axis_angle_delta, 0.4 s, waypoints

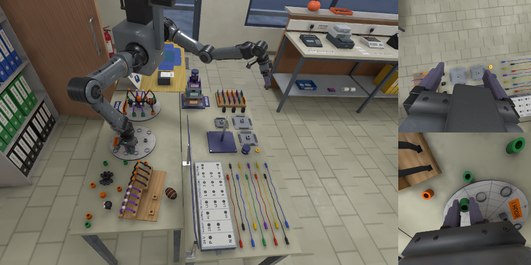R 63 -441 70, 0 0 -100, -100 0 0, 23. L 775 92 431, 50 7 -87, 4 -100 -5, 94. Base. Camera 581 -1140 1133, -11 68 -73, 97 24 8

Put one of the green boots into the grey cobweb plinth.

right position: 0.9 3.3 -2.6; rotation: 0.99 -0.10 -0.03 0.4; gripper: 0.0
left position: 0.0 0.0 0.0; rotation: 0.46 0.86 -0.23 0.5
base: 0.0 0.0 0.0
